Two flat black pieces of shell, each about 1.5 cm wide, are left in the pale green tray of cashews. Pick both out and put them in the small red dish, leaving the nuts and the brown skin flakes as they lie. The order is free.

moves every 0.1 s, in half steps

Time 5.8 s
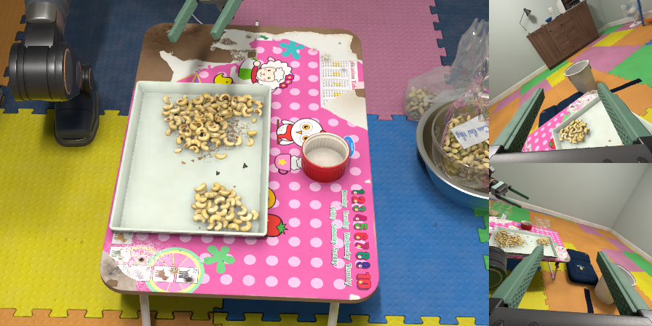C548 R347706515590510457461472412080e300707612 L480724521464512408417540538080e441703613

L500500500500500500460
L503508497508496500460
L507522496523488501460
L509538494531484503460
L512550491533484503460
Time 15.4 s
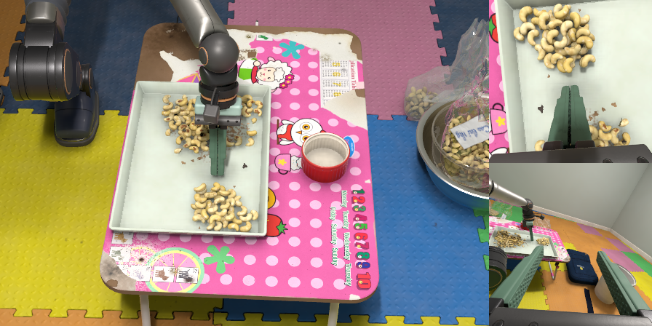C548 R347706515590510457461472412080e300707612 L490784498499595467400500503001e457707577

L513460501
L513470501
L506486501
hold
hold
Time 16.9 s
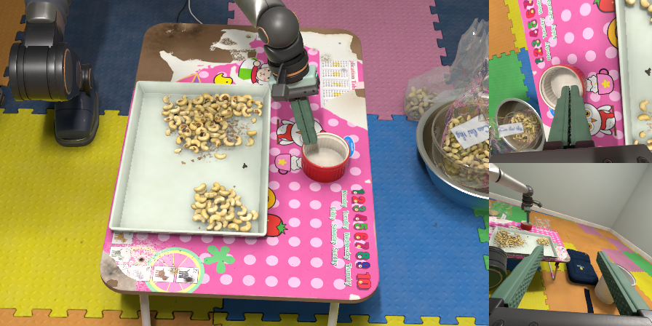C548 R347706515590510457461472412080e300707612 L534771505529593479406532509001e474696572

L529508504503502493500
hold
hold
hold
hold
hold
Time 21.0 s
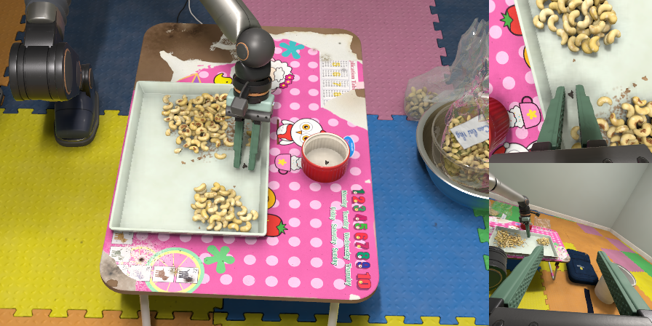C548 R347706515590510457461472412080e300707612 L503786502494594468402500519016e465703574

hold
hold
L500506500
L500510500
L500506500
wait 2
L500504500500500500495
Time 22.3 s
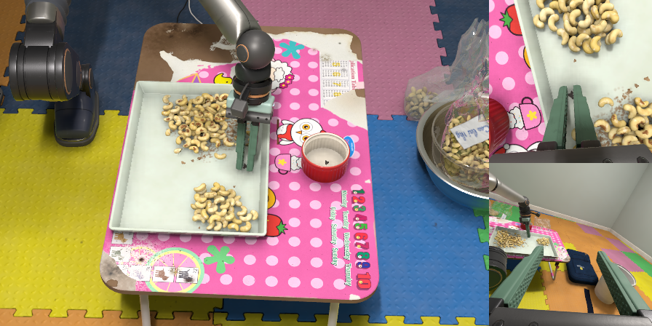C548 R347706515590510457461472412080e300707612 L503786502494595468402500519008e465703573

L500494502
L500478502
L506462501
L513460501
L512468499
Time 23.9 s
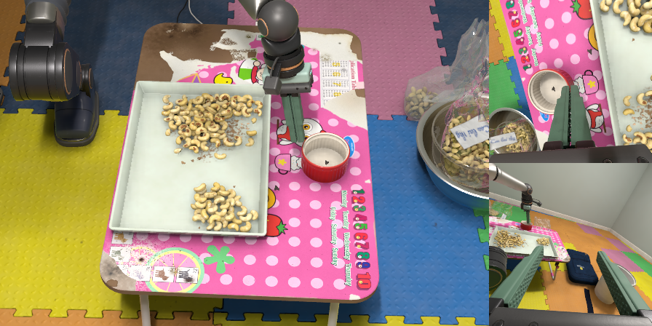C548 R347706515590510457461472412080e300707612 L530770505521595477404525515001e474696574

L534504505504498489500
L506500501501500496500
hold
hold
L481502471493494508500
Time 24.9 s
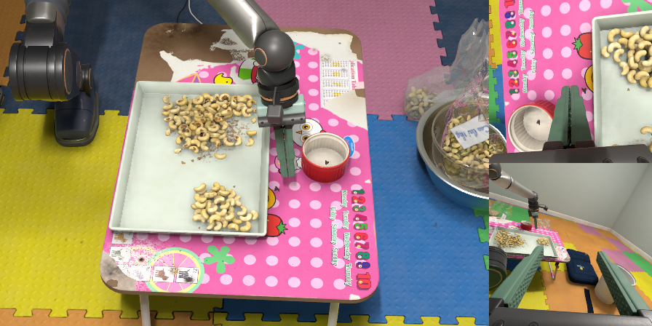C548 R347706515590510457461472412080e300707612 L521777488512593466401512496001e469698559

L480552482483486518500
L492536493487488515500
L498524498
L500514500
hold
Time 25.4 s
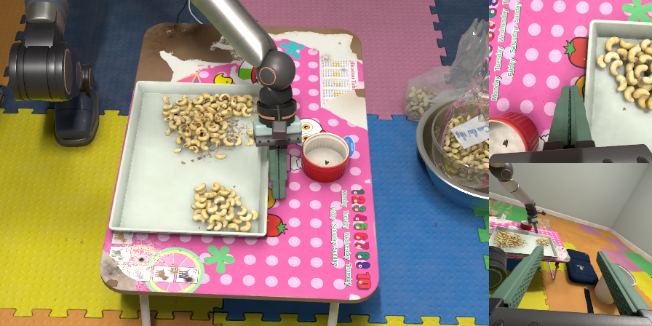C548 R347706515590510457461472412080e300707612 L518787486505591458401500487001e468695550

hold
hold
L500502510
L502502518
L504502526502504500500
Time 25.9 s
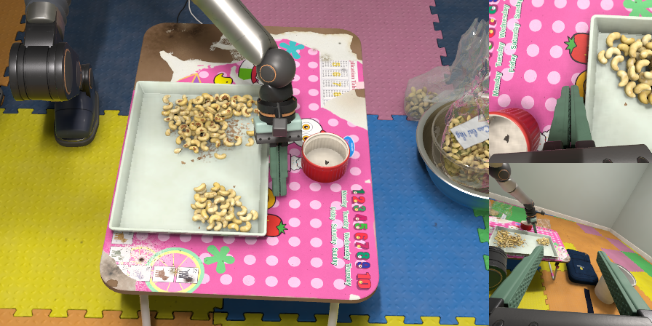C548 R347706515590510457461472412080e300707612 L519787488505590458401500488001e468696552

L503502532502508502500
L504502538502514502500
L505502540502516500500
L503504542504518499500
L503504542504520501500
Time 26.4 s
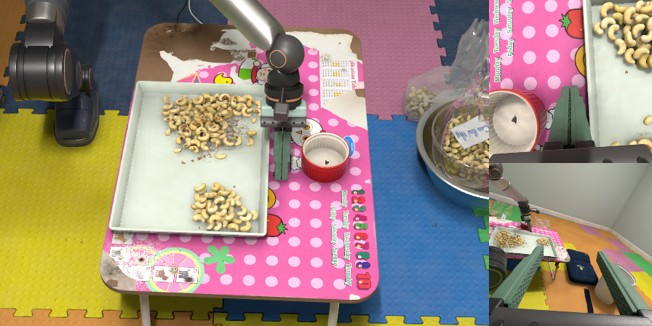C548 R347706515590510457461472412080e300707612 L520787498500591459400500502001e470698559

L503504544504520501500
L504504546504518499500
L503504544504518499500
L503504544504518501500
L503504544504514501500
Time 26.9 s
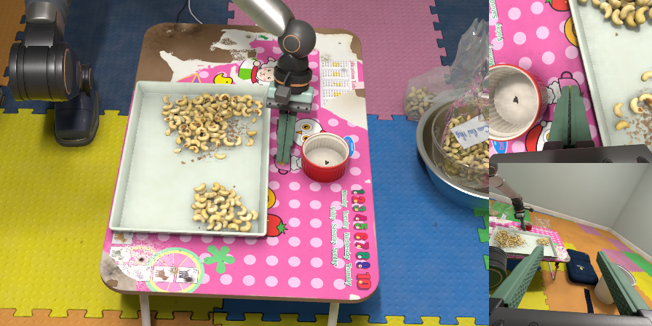C548 R347706515590510457461472412080e300707612 L521787508493592461402500518001e472697564

L505504540504508499500
L502504530504504499500
L501502522
L501494512
L500486502502498500516
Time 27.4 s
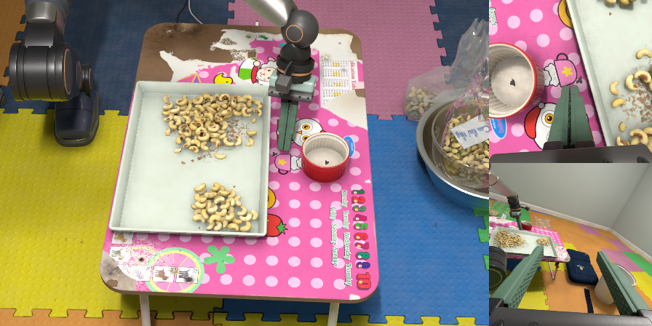C548 R347706515590510457461472412080e300707612 L522786515492593463402500522001e473697570

L499480496508486500500
L500482500517474502500
L500482502521468502500
L501482504521466502500
L500486508521466502500e507494503
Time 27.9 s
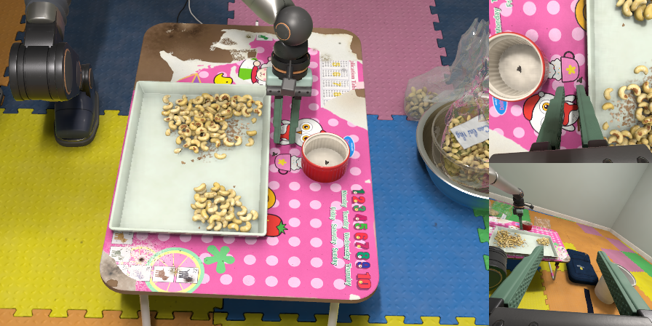C548 R347706515590510457461472412080e300707612 L521781516498597478400497495017e472698573

L503488512521468502500
L503492514519468502500
L501496512519466502500
L500498510521468502500
L500500508521470502500
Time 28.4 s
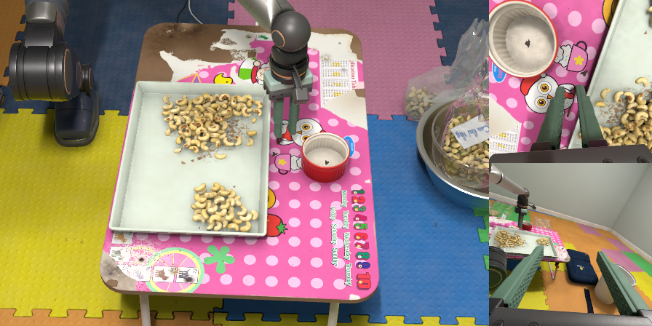C548 R347706515590510457461472412080e300707612 L522780519501600496406499465017e473697570

L501498504513480501500
L500500502
hold
hold
L500500500500536500500
L500500500500572500500
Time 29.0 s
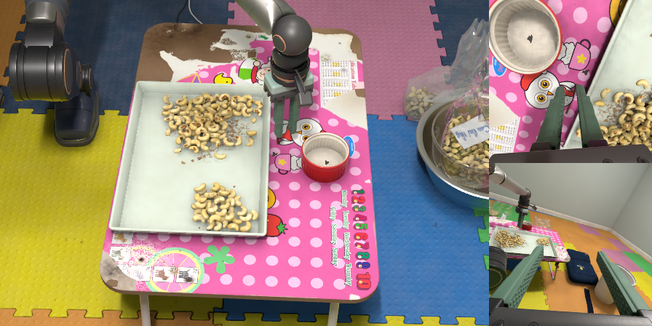C548 R347706515590510457461472412080e300707612 L522780519500600500405500469017e474696567

L500500500500594500500
L500500500498604502500
L500500500498608502500
L500500498500604500497
L497500488500578500500
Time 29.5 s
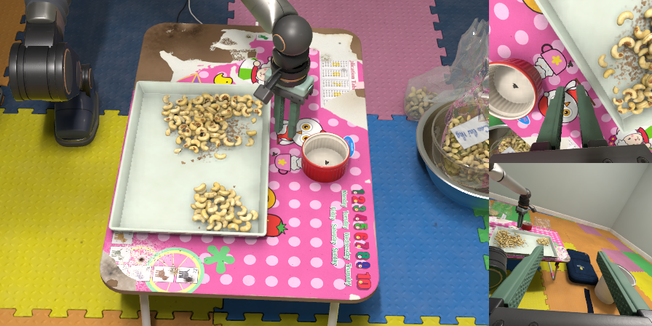C548 R347706515590510457461472412080e300707612 L522780519500600500419500559014e477693568

L493504479500552500500
L493512475500540500500
L493520479500538500500
L495522487500536500500
L496522493500534500500
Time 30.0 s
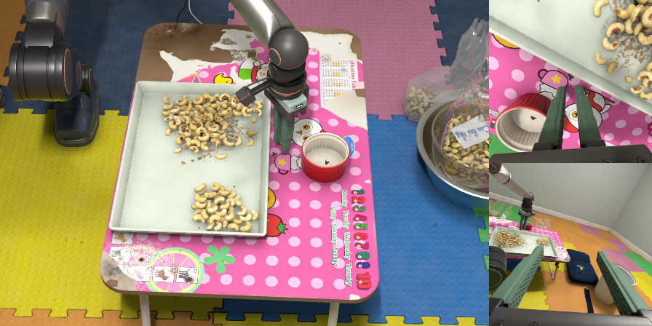C548 R347706515590510457461472412080e300707612 L520784514500600500450500587014e476693561

L499520496500532500500
L500514498500528500500
L500506500498516500500
hold
L500500500500500500500
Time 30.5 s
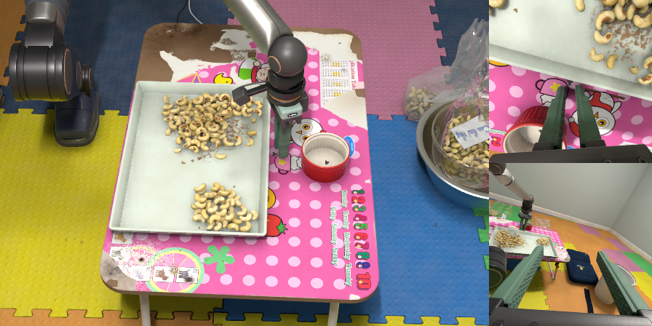C548 R347706515590510457461472412080e300707612 L520787513500600500468500595014e475692557

hold
hold
L494502499
L489502496
L489504498
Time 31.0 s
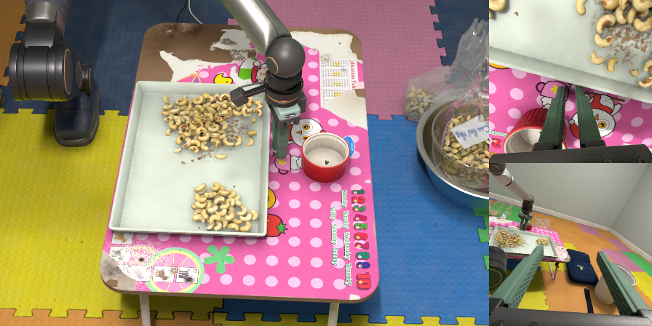C548 R347706515590510457461472412080e300707612 L519787513500600500468500595014e475693558

L494504499
L498504500
L500504500
L500504500
hold
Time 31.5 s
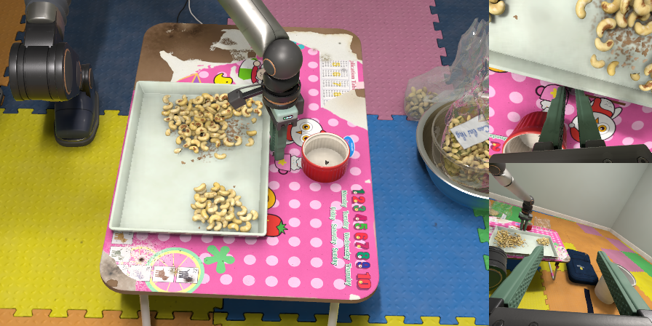C548 R347706515590510457461472412080e300707612 L518788513500600500468500595014e474693558

hold
L500502500500500500496
hold
L500502500500500500496
L500502500500500500497
hold
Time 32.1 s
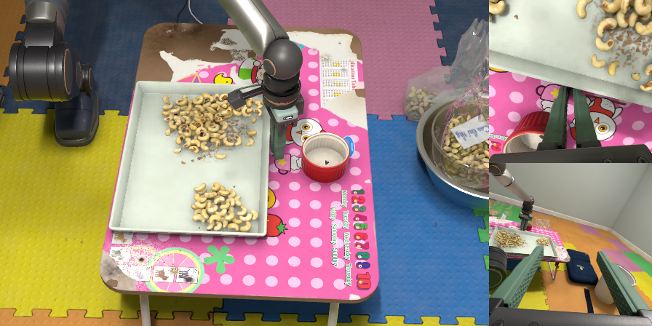C548 R347706515590510457461472412080e300707612 L518788513500600500468500595008e474693557

hold
L502496502497500495500
L504482501491500486500
L506470501487500478500e513504589
L508464500484500475500
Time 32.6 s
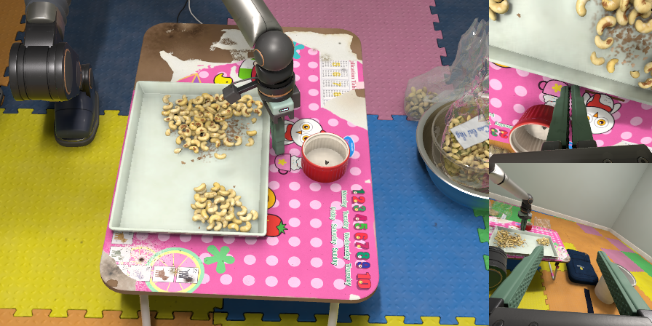C548 R347706515590510457461472412080e300707612 L519784513510599494468509594003e476695569

L510466500482500475497
L506480499489500486500
hold
L500500498
L500500500
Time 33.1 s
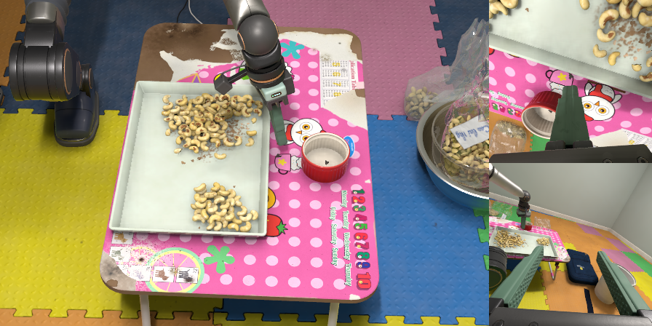C548 R347706515590510457461472412080e300707612 L520780513521597486470520593000e477694579

L500500500503520497500
L500500500511548494500
L500500502516574490500
L502500502520594488500
L500500500521604485500
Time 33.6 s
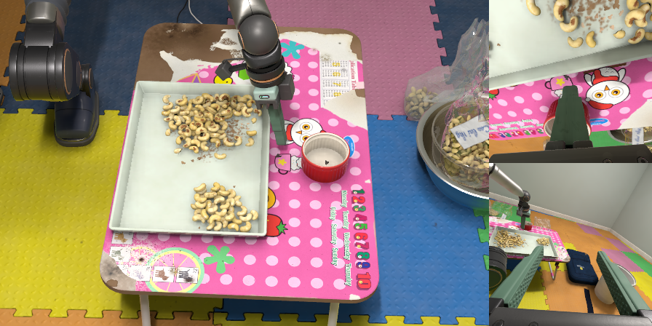C548 R347706515590510457461472412080e300707612 L520780513521597486531507595000e480690579

L500500500523606485500
L500500500523606485500
L502498500524606487500
L500498500522606487500
L500500500524606487500
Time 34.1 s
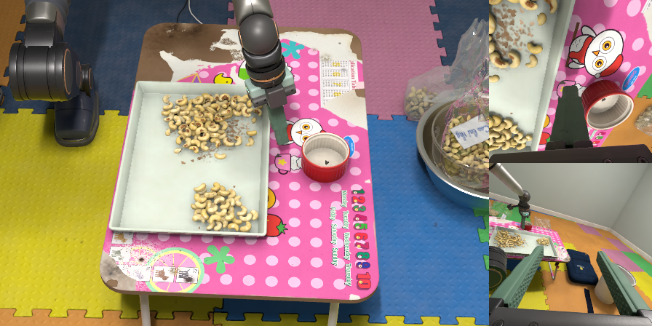C548 R347706515590510457461472412080e300707612 L520780513521597486596482523000e486682577

L500500500523606485500
L502498500521606485500
L500500500522604487500
L500500500524606487500
L500500500522596487500
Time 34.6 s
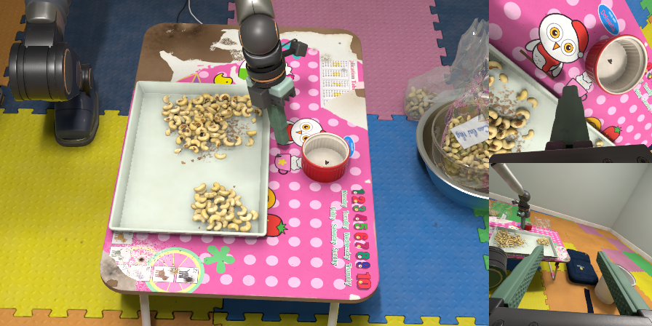C548 R347706515590510457461472412080e300707612 L520780513521597486567476430000e490677574

L500500500518580488518
L500504498518558490500
L499508494523532491500
L499510494527518492500
L499512496527516490500
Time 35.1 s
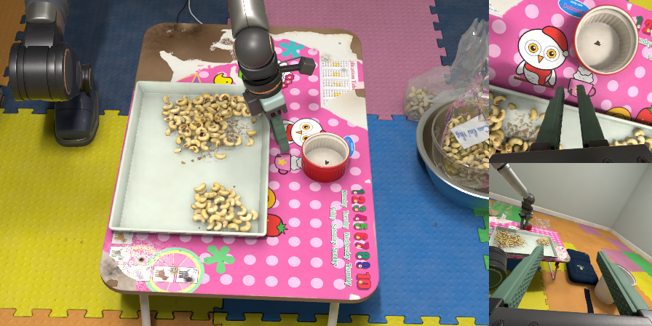C548 R347706515590510457461472412080e300707612 L520781512525597498532490406018e488679568

L499510496523514491500
L500508498519510494500
L502504500511506496500
L500502500
hold
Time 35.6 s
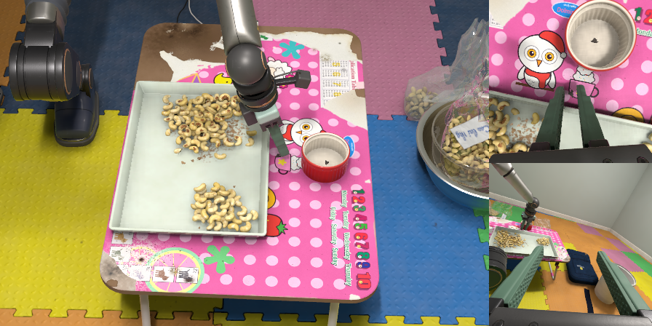C548 R347706515590510457461472412080e300707612 L520783512530595508525500403018e484683561

L500500500500500500500
L500500500
L500500500500500500496
L500508500
L498518500500502500500
L498518500
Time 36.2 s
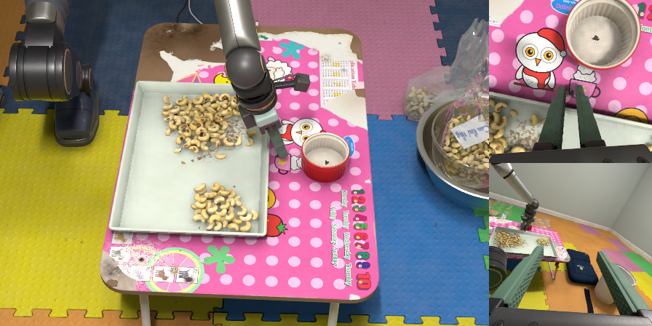C548 R347706515590510457461472412080e300707612 L520785512530595507524500403014e483685561

L500514500
L500512500
L500510500
L502506500
hold
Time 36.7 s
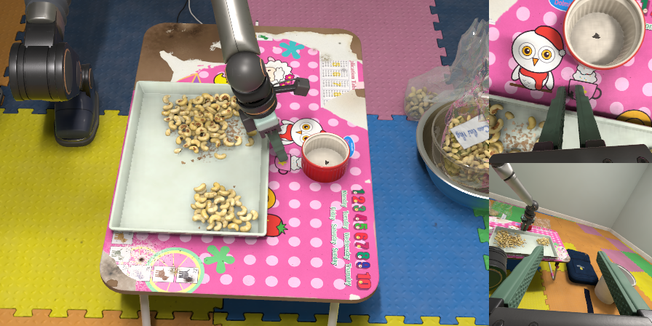C548 R347706515590510457461472412080e300707612 L520787512530595507524500403014e481686559

hold
hold
L498504500500500500496
hold
L498504502502500500497
hold
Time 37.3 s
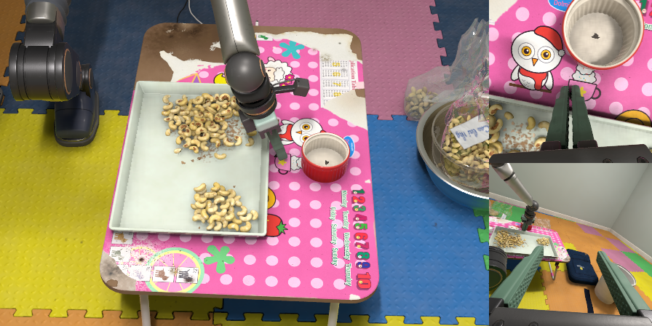C548 R347706515590510457461472412080e300707612 L520787512531595507524500403004e481686559

L498504502500500502497
hold
hold
hold
L503482503498508498500
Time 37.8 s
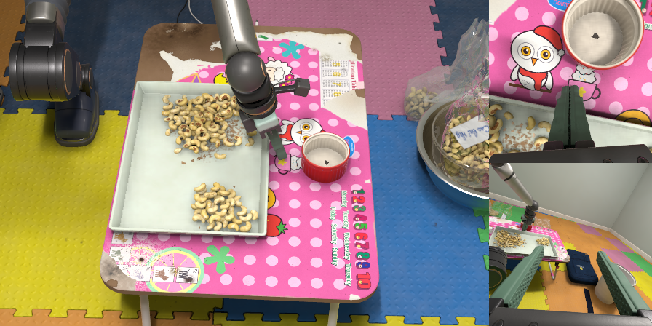C548 R347706515590510457461472412080e300707612 L520787511530595507524500403000e481686559

L507456503493518497500
L526426496489526496500
L541416489489530496500
L560438483489530496500
L571474480489530498500
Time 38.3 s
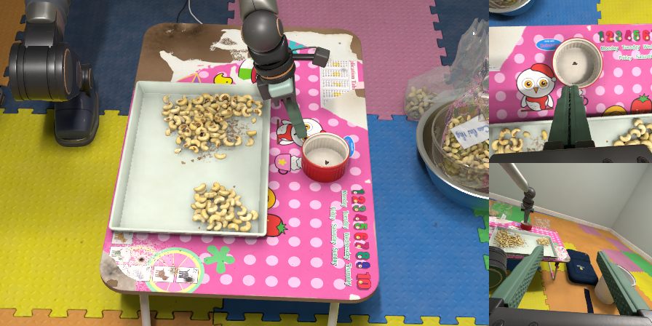C548 R347706515590510457461472412080e300707612 L531770509533594489497490401000e492671569

L566502482489526498500
L550512485491522498500
L527510492
L510504498498504498500
hold
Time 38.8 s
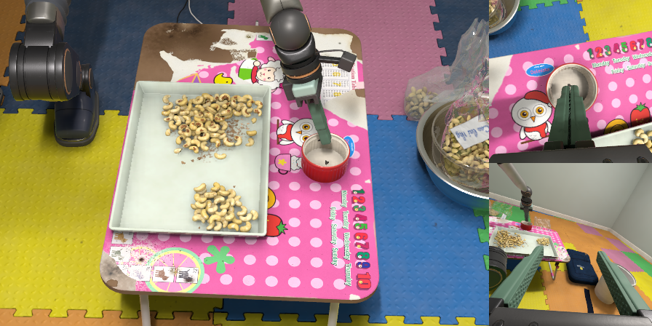C548 R347706515590510457461472412080e300707612 L540772507532592480484484402000e491674567

hold
L502516498
L503532497
L503540495
L507538494
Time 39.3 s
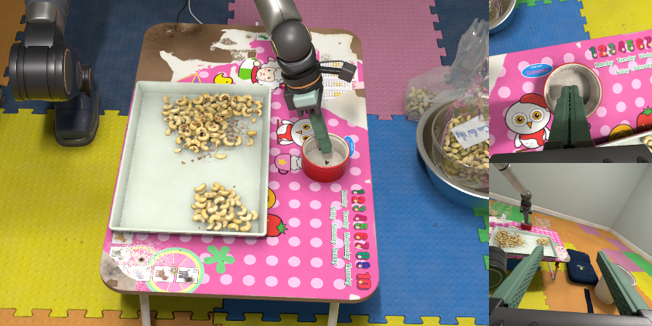C548 R347706515590510457461472412080e300707612 L541779506532593480485484402000e487679564

L505532497
L503524497500500500513
L502512498
hold
hold
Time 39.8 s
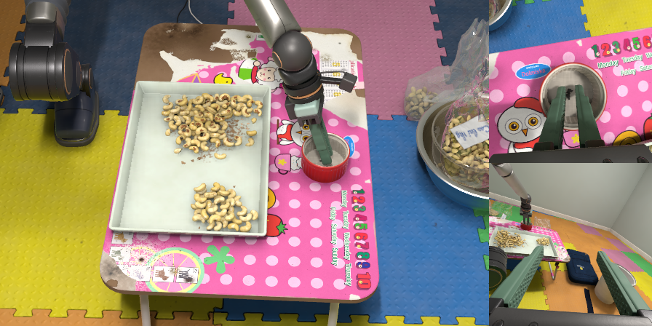C548 R347706515590510457461472412080e300707612 L541783505532593480485484402014e482684558

hold
hold
L498484502
L495466505
L493452508
L490446508500500500540
